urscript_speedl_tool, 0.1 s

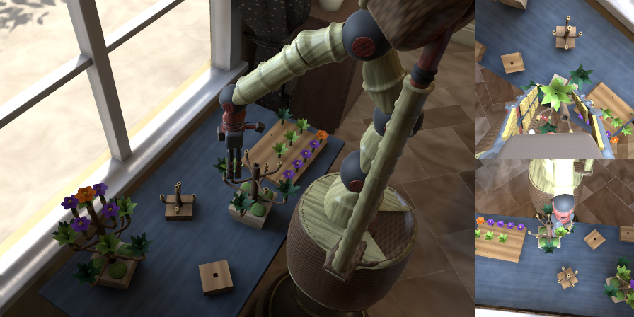R 11 1054 904, 0 100 0, -10 0 99, 76. Base. Camera 1390, 2 75 66, 100 -3 0

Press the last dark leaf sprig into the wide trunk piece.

speedl(in_tool([0.003, 0.002, -0.022, 0.00, 0.00, 0.00]), a=5)
rq_move(107)
set_base([0.000, 0.000, 0.00])
